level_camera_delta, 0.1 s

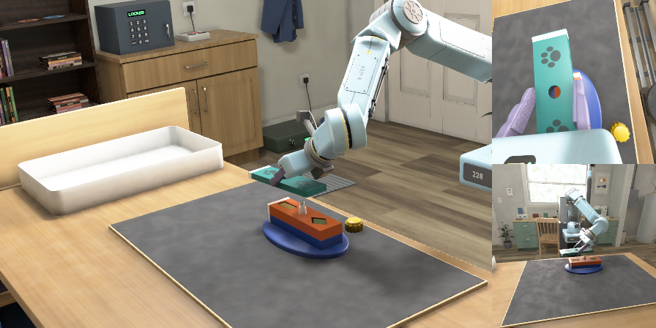R 69 501 1370, -47 64 60, 79 1 61, 55. Camera 1437, -3 33 95, 100 8 0

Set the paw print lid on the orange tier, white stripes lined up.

R522507468502507500490
